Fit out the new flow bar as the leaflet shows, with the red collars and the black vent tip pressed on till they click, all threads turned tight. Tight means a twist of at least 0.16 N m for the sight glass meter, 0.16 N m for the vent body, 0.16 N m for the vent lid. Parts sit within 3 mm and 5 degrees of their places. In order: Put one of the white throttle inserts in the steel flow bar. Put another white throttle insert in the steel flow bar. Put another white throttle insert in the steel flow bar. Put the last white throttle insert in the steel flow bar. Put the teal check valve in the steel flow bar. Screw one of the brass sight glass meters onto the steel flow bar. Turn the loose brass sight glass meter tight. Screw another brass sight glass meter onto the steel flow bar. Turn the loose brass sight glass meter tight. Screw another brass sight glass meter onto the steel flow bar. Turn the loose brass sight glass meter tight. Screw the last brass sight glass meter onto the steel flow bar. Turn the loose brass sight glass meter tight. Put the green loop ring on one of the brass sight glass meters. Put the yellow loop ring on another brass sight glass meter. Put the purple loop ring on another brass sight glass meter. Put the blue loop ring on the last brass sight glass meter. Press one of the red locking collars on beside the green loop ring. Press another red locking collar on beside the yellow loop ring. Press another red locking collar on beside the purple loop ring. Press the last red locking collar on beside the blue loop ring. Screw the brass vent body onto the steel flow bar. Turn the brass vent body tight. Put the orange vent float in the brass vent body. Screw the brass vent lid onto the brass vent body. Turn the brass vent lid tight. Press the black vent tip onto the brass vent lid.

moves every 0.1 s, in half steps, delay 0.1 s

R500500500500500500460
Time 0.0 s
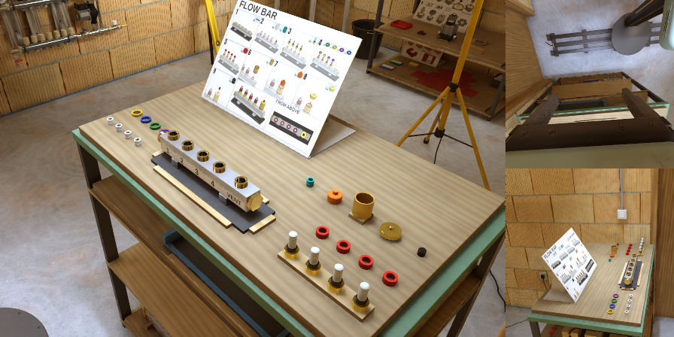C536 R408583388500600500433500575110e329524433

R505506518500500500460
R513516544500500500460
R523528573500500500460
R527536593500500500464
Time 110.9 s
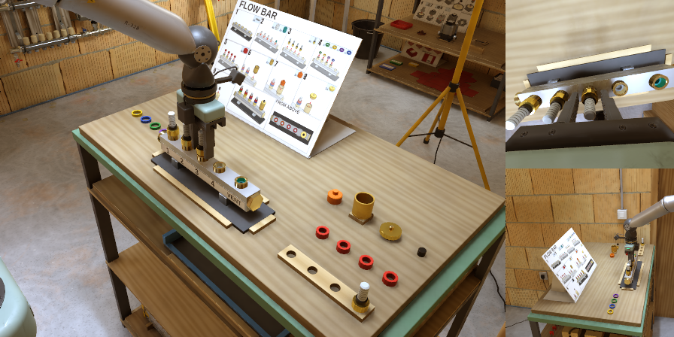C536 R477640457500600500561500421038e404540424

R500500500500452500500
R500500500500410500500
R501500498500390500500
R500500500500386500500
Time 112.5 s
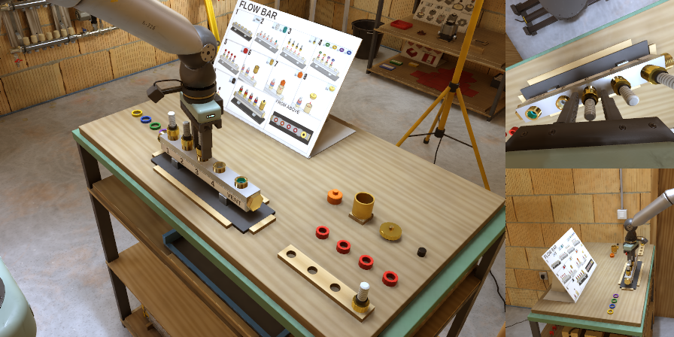C536 R477640457500600500455500589038e419535406

R500500500500386500500
R500500500500386500500
R500500500499386502500
R500500500499386502500
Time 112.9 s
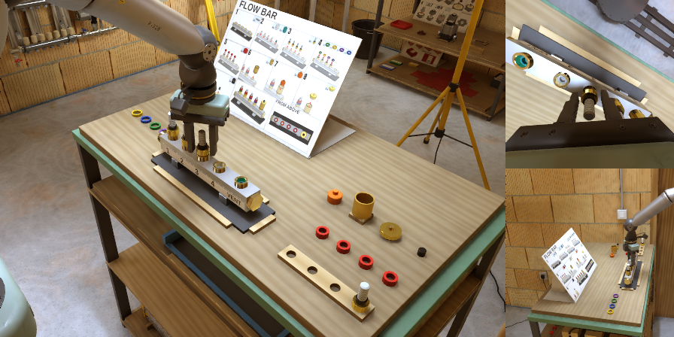C536 R477640457500600500401500513038e423535402

R500500500500386500500
R500500500500386500500
R500500500500386500500
R500502500500386500500
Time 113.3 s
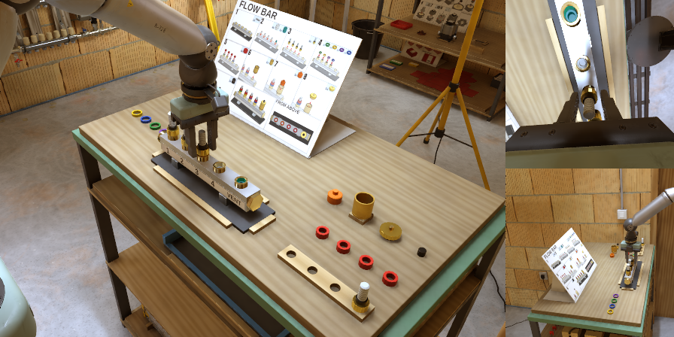C536 R477640457500600499426499433038e428535398

R501500498500388500500
R500500500500386500500
R500500500502386501500
R500500500502388501500e518506483
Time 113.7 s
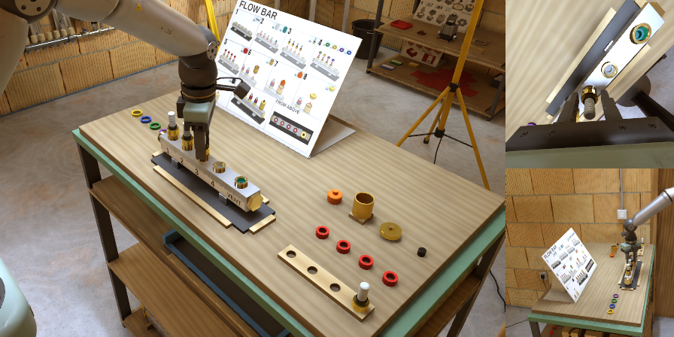C536 R477640457500600499503499400038e432537393

R500500500500400500500
R499500502500418500500
R500500500500440500500
R501500498500460500500
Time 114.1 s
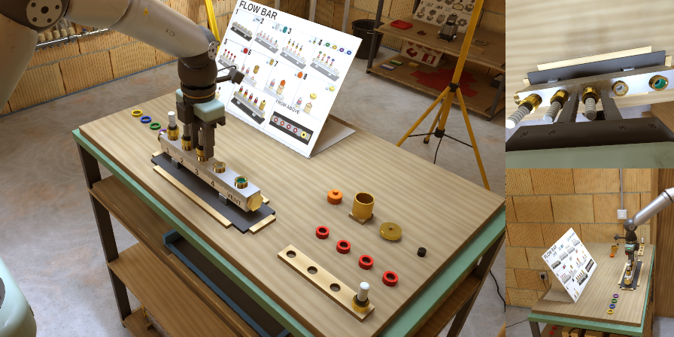C536 R477640457500600500566500425038e436538390

R500500500500478500500
hold
hold
hold
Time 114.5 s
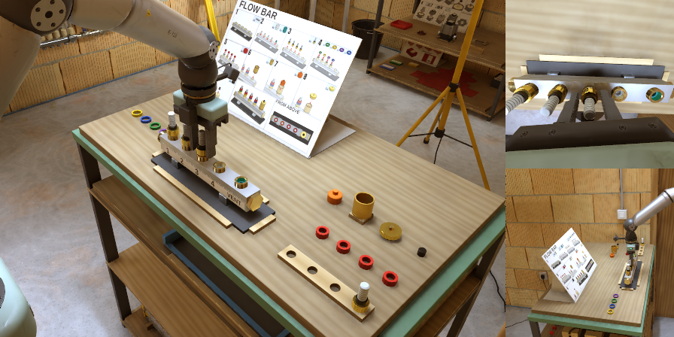C536 R477640457500600500576500436038e437539388

R500500500500502500462
hold
hold
hold
R500500500500526500500
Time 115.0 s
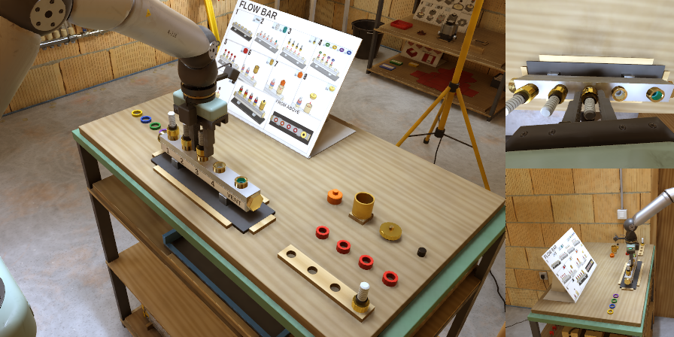C536 R477640457500600500576500435026e437538389

R500500500500572500500
R500500500500602500500
R500500500500612500500
R500500500500614500500
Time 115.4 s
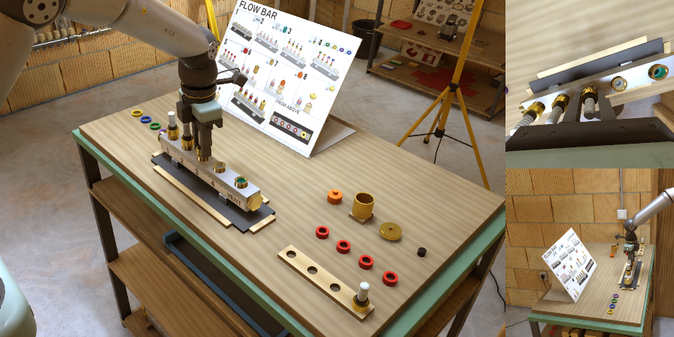C536 R477640457500600500539500408026e434537391

R500500500500614500500
R500500500500614500500
R501500498500614500500
R501500498500614500500
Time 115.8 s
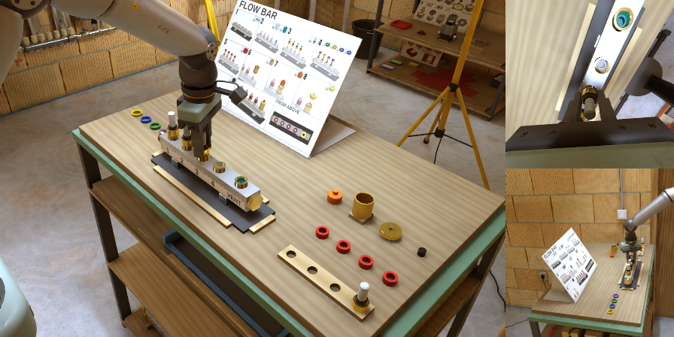C536 R477640458500600500455500411026e430536396

R501500498500614500500
R501500498498614499500
R499500497498614499500
R499500497500614500500
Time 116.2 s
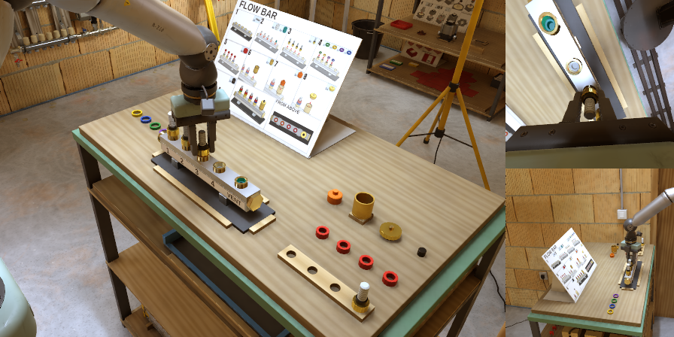C536 R477640458500600500403500476026e425535400

R499500497498614499500
R499500497498614499500
R499498497500614500500
R499498497500614500500
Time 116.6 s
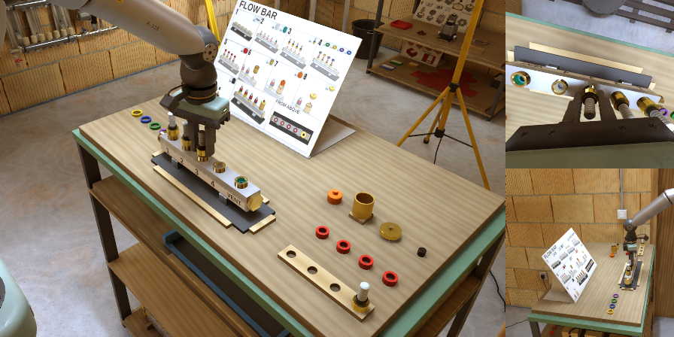C536 R477640458500600500419500559026e421535404

R499498497498614499500
R498498499498614499500
R498498499500614500500
R498498499500614500500
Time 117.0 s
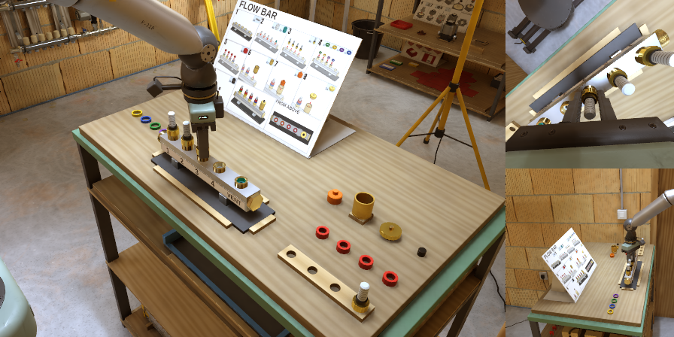C536 R477640457500600500493500600026e417535409

R498498499498612499500
R498498499500614500500
R498498499500614500500
R498498499500614500500
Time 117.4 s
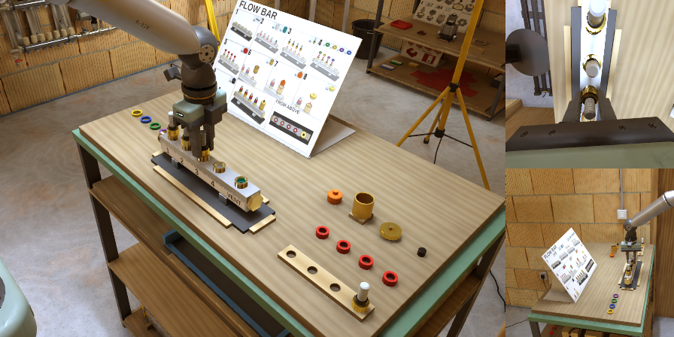C536 R477641457500600500571500570026e413536413

R498498499500614500500
R498498499500614500500
R498498499500614500500
R500498500500606500500
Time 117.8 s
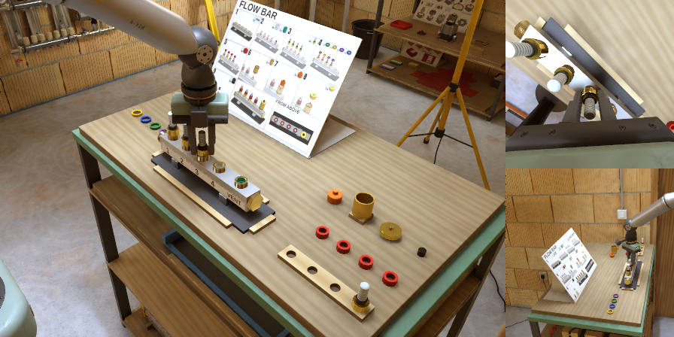C536 R477641457500600500600500491026e409537418

R500498500500592500500
R500498500500572500500
R500496500500552500500
R500496500500530500500
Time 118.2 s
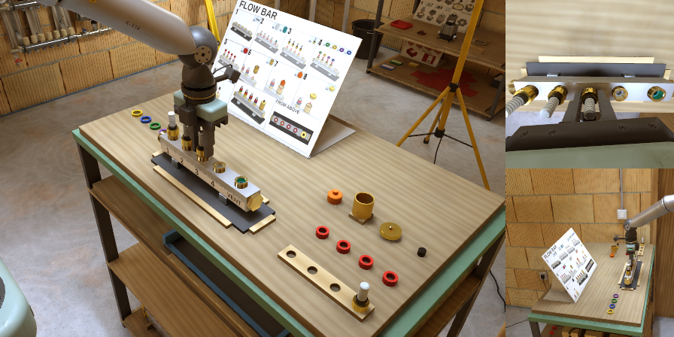C536 R477641457500600500571500429026e405540423

R500496500500512500500
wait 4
R500494500
hold
hold
R500494500500500500512
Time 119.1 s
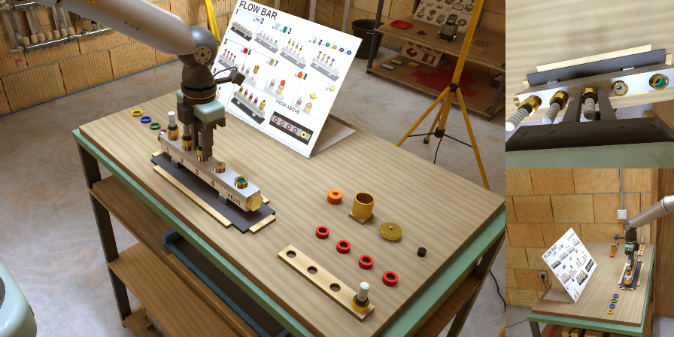C536 R477641457500600500560500420026e404540424

hold
hold
hold
R498500499500474500500
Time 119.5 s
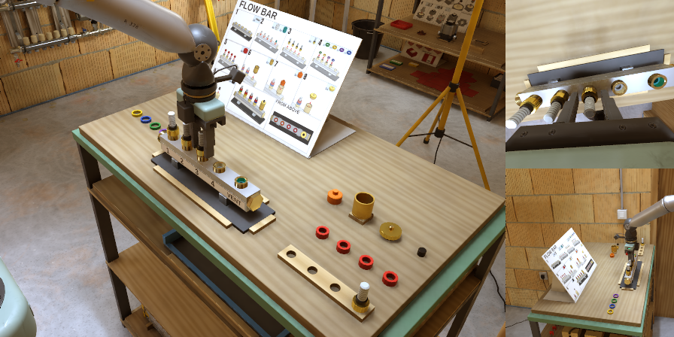C536 R477640457500600500560500420038e404540424

R498500499500428500500
R501500498500398500500
R502502501500388500500
R500500500499386502500
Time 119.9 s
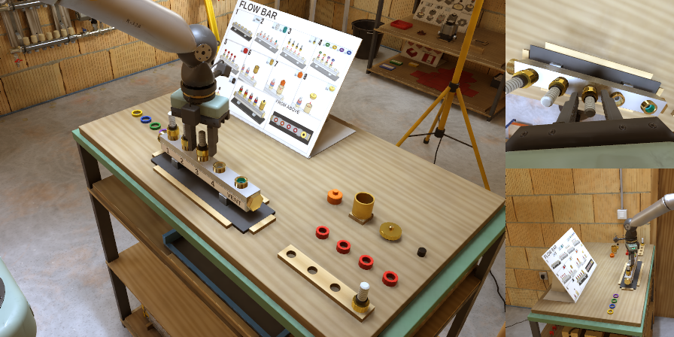C536 R477640457500600500594500465038e407538420

R500500500499386502500
R500500500500386500500
R500498500500386500500
R500500500500386500500
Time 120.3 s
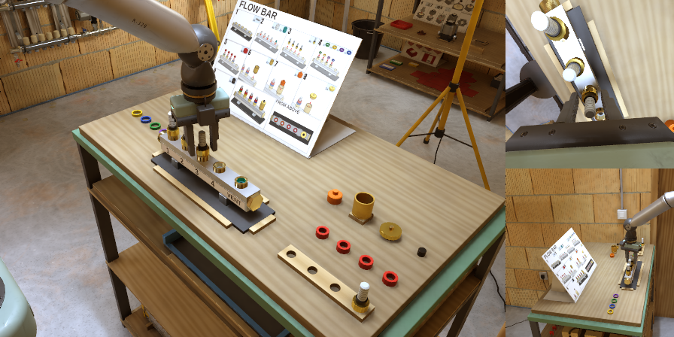C536 R477640457500600499587500549038e411536415

R500500500502386501500
R500500500499386502500
R500500500499386502500
R500502500500386500500
